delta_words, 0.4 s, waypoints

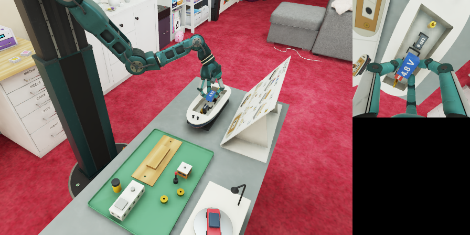R 162 629 894, 6 100 -4, -86 7 51, 36, tips 0 -30 153, 21 12 151, -22 12 151. Base. Camera 1516, 1 66 75, 100 -1 0

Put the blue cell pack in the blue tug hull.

R left 1 down 12 tipnear 1 tipright 1 close 15t500511496i494495498m506495498 B500500500
